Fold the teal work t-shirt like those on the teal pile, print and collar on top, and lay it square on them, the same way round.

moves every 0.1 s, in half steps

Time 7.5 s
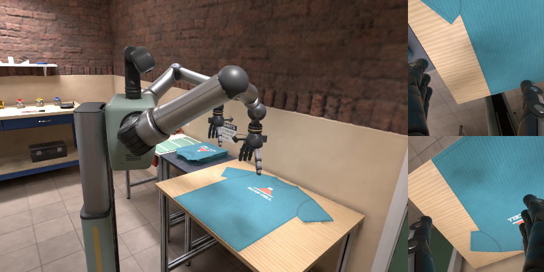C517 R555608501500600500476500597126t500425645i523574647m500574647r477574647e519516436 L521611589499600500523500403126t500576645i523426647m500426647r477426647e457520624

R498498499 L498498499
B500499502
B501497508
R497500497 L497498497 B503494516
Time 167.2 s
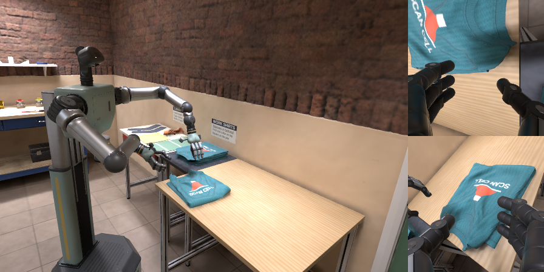C517 R450646582589544490472537411061t500460645i523539647m500539646r477539647e404612502 L492650619521593469469536588061t500540645i523461647m500461647r477461647e428560693

R502494498 L508502486512532502500
R500494496500502502500 L508502484512532502500
R500492498 L508504486512534504500
R500494498 L508506486514534504500
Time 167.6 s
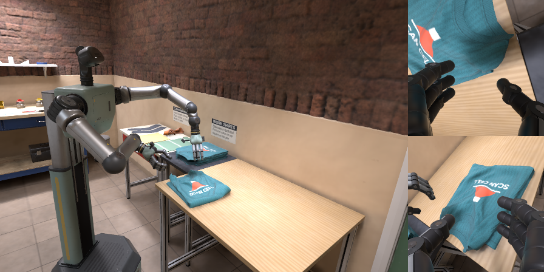C517 R450645581589545489470536412061t500460645i523539647m500539646r477539647e403614502 L494651616511596473492528596061t500540645i523461647m500461647r477461647e433556683

R502494498500500500500 L510506484512532502500
R502494498500502502500 L510508484512532502500
R502494498 L508508484512532502500
R500494498 L508508484514534504500
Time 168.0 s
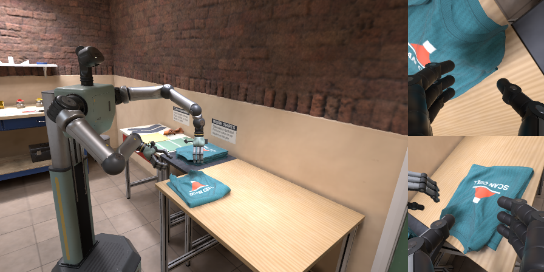C517 R451644581588546488469536412061t500460645i523539647m500539646r477539647e402615502 L497654613503598480516519597061t500540645i523461647m500461647r477461647e438555670

R500494498500502500500 L510508484514534504500
R500496498 L510508482512532502500
R500496498 L506508486510526502500
L502506490506518500500
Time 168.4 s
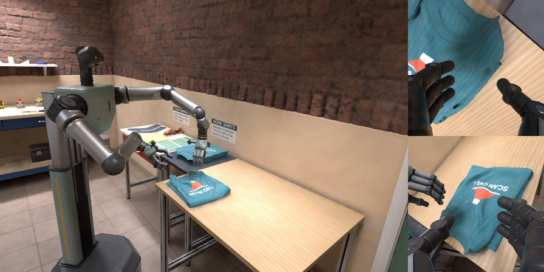C517 R452643581588546487468536412061t500460645i523539647m500539646r477539647e402615502 L499656610496599489538512592061t500540645i523461647m500461647r477461647e441555654

L500502494504508500500
R498498500500500502500 L498498500502502500500
hold
hold
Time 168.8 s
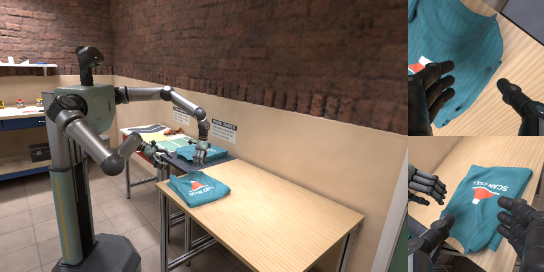C517 R452643581587547487468536412061t500460645i523539647m500539646r477539647e401616502 L499656609495599491541510590061t500540645i523461647m500461647r477461647e441556651

R498498500
hold
hold
R498498502 L496500502
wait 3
R498498500
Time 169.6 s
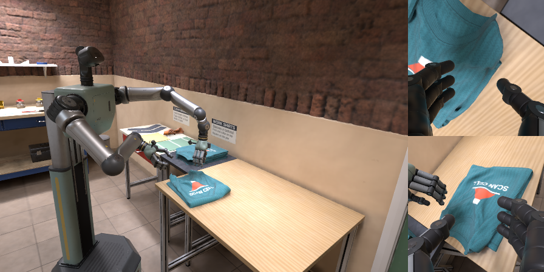C517 R452643581587547487468536412061t500460645i523539647m500539646r477539647e401616502 L499656610496599491541510591061t500540645i523461647m500461647r477461647e441556652

R502500506504498500500
R506502514508496500500
R509506524510494500500
R513510532514492502500
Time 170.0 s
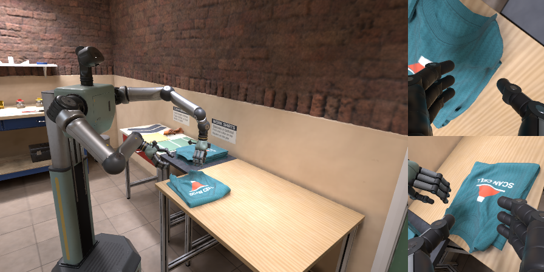C517 R454644584588547492470540413061t500460645i523539647m500539646r477539647e404614503 L499656610496599491541510591061t500540645i523461647m500461647r477461647e441556652

R517512540518488504500
R517516546522486509500
R517520548524486513500
R517522550526486517500e530456513
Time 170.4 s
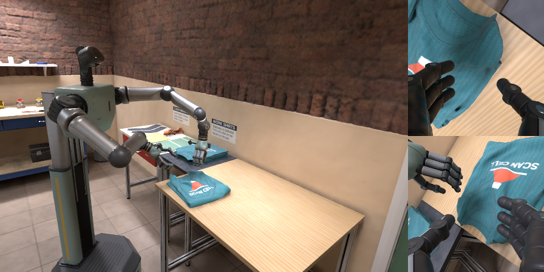C517 R458648595585553507475551418061t500460645i523539647m500539646r477539647e410606504 L499656610496599491541510591061t500540645i523461647m500461647r477461647e441556652

R515524546525488521500e532452515
R513530540523490527500e532444515
R509530532521494533500e534436517
R507528520519500537500e534430517
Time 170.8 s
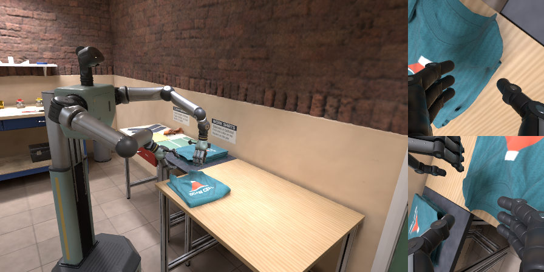C517 R461654604573564523470561426061t500460645i523539647m500539646r477539647e417594508 L499656610496599491541510591061t500540645i523461647m500461647r477461647e441556652

R506526508515504540500e530428517
R506522494511510540500e526428517
R504518482509516542500e522426519
R503512470505522544500e517426520
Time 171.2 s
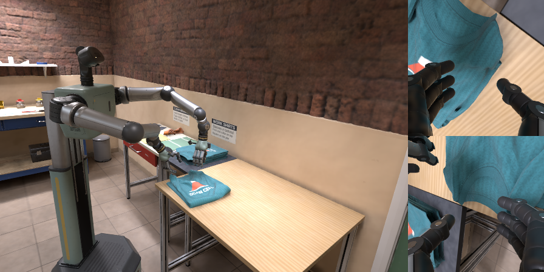C517 R462660604553581526448555435061t500460645i523539647m500539646r477539647e422579513 L499657610496599491541510591061t500540645i523461647m500461647r477461647e441556652

R503502462501528542500e513428524
R503492456497532540500e511428522
R501484456497534536500e507438520
R501478456495536532500e503444522
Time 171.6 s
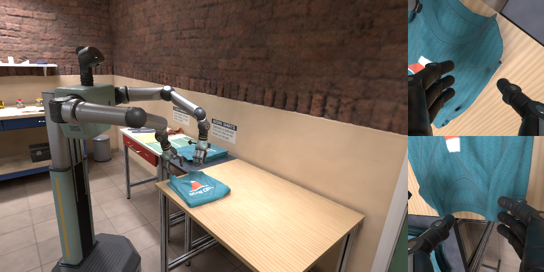C517 R463660595532593516421536451061t500460645i523539647m500539646r477539647e424563517 L499656610496599491541510591061t500540645i523461647m500461647r477461647e441556652

R501476456493536528500e501448522
R501472460493534524500e499452520
R499470464493530520500e498458514
R499474472496526516500e498468514
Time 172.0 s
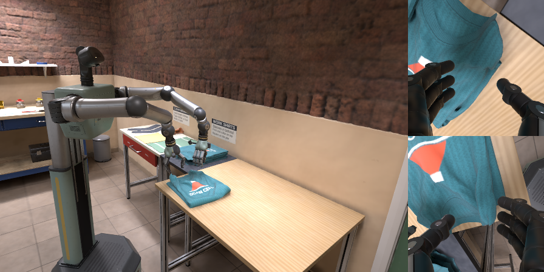C517 R463655586517598506406518472061t500460645i523539647m500539646r477539647e424553520 L499656610496599491541510591061t500540645i523461647m500461647r477461647e441556652

R499478480496520512500e498474512
R496484484496514508500e500488512
R496488490498508504500e500494508
hold
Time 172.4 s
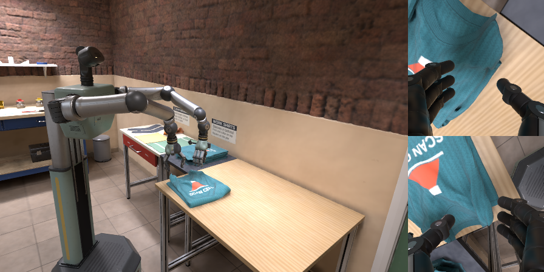C517 R462651583511599502402511483061t500460645i523539647m500539646r477539647e424548522 L499657610496599491541510591061t500540645i523461647m500461647r477461647e441556652

R498498498500500500500
hold
hold
R498510502 L498504500
R498522506 L500512500
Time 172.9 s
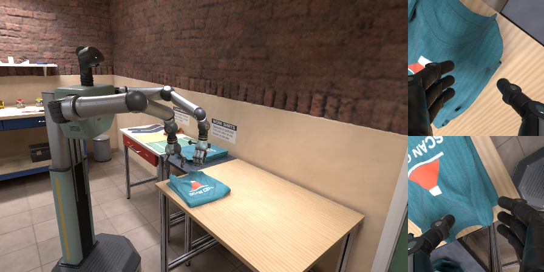C517 R462652583510599502402511483061t500460645i523539647m500539646r477539647e424549522 L499657610496599491541510591061t500540645i523461647m500461647r477461647e441556652

R498536508 L502524498
R500546508 L504532498
R500550506500500500500 L502536498
R498550504 L500536500
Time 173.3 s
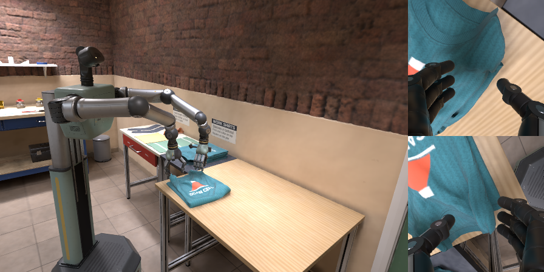C517 R463662585510599502402510483061t500460645i523539647m500539646r477539647e425555525 L501664609495599491541511591061t500540645i523461647m500461647r477461647e441561649

R496550502 L498538500
R496550500 L496540498
R498538498 L496534498
R498528498 L496524500
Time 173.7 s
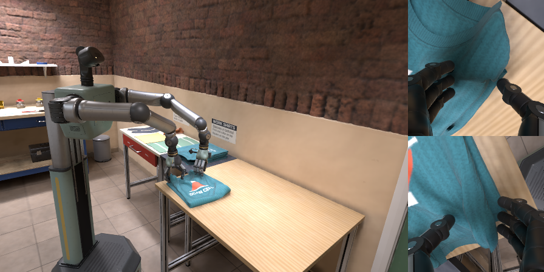C517 R463672585510600502402510483061t500460645i523539647m500539646r477539647e425562527 L501672609495599491541510590061t500540645i523461647m500461647r477461647e441567646

R498514500 L496510500
hold
hold
L496498500
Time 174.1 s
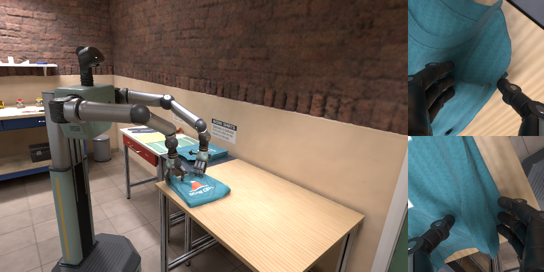C517 R463674586510599502402510483061t500460645i523539647m500539646r477539647e425564528 L501674609496599491541510591061t500540645i523461647m500461647r477461647e441568646

hold
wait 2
R498500498 L496500500
R498502498 L496504498
R498504498 L496506498
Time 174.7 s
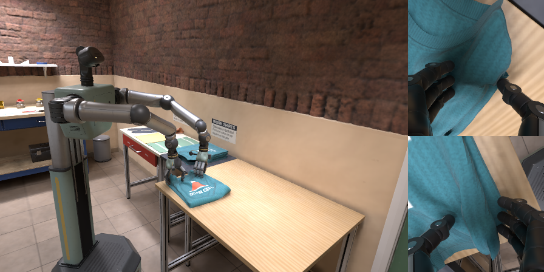C517 R463675585510599502402510483061t500460645i523539647m500539646r477539647e425564528 L501675609496599491541510591061t500540645i523461647m500461647r477461647e441569645

R498506500 L496504498
R498506500 L494504500
R498504500 L494506500
R498502498 L496506500
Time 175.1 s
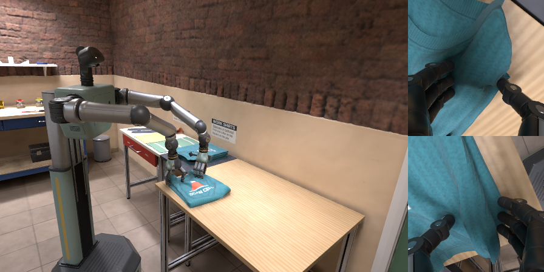C517 R463676586510599502402510483061t500460645i523539647m500539646r477539647e425565528 L501677609496599490541511591061t500540645i523461647m500461647r477461647e441570645

R498504498 L496506498
R498504498 L496504498
R498504500 L496504500
R500504500 L494504500
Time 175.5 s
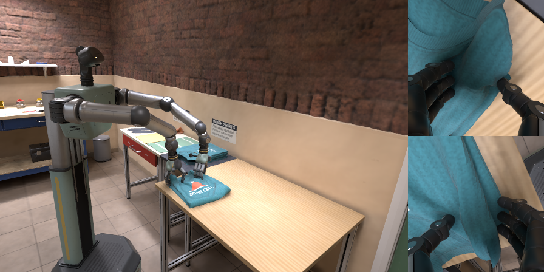C517 R463677586510599502402510483061t500460645i523539647m500539646r477539647e425566528 L501678609496599490541511591061t500540645i523461647m500461647r477461647e441571644

R500506500 L494502500
R498506498 L496502500
hold
L496504500r500500499
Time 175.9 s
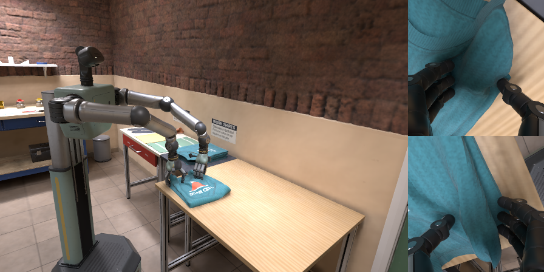C517 R463678586510600502402510483061t500460645i523539647m500539646r477539646e425567529 L501678609496599490541511591061t500540645i523461647m500461647r477461647e441572644

hold
Rm500500501 L496504500t500501500
R498504498
hold
R498506498 L496504500i500500499
Lr500500501
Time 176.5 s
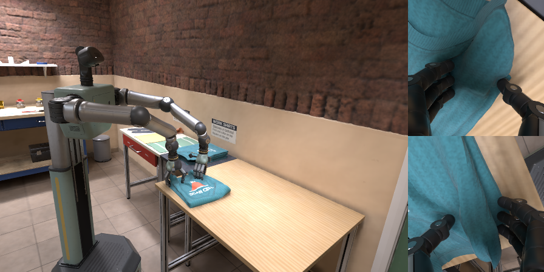C517 R463678586509600502402510483061t500460645i523539647m500538647r477539646e425567529 L501679609496599490541511591061t500540645i523462646m500461647r477461646e441572644

L496504500
hold
Rr500500501
Rm500501500
Li500499501
hold
R498504498498500500500 Lt500501501
R500504498498500502500 L496506500r500499500
R500504500498500504500
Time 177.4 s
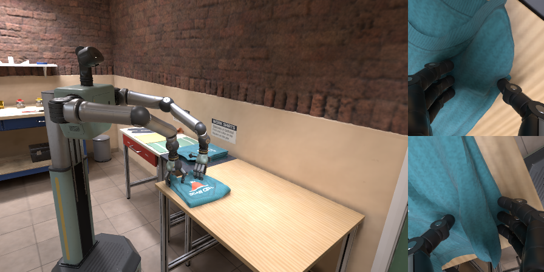C517 R463678586508600502402508483061t500460645i523539647m500539647r477539647e425567529 L501679609496599490541511591062t500540645i523461647m500461647r477461647e441572643

R498506498498500504500
R498506498498500504500 L496504500i500501500
R498504498500500504500m500501499
L496506500
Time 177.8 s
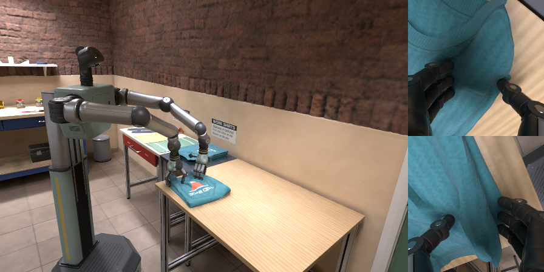C517 R463678586504600501402504483061t500460645i523539647m500539647r477538647e425567531 L501679609496599491541510591062t500540645i523461647m500461647r477461646e441572643

R498504498 Lt500502500
R498504498498500500500m500500501 Lr500500501
Rm500500501 L496504500
R498506498
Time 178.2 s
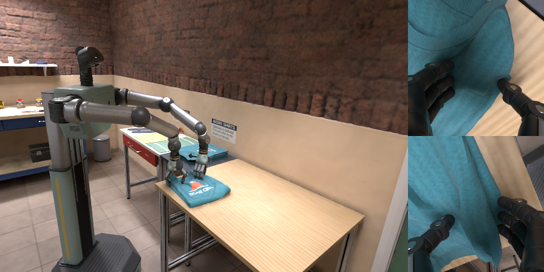C517 R463678586504600501402504483062t500460645i523539647m500539647r477539647e425568532 L501679609496599491541510591062t500540645i523461647m500461647r477461647e441572643

Rt500502500i500498500m500498500r500498500 L496506500t500499500i500502500m500502500r500501500
R498506498t500504500 L494506498t500496499r500502499
R500506498t500513498i500493499m500494499r500493499 Lt500487498i500507499m500507499r500507499
R502504498t500521496i500489499m500489499r500489499 L494504498t500478496i500511499m500511499r500511499
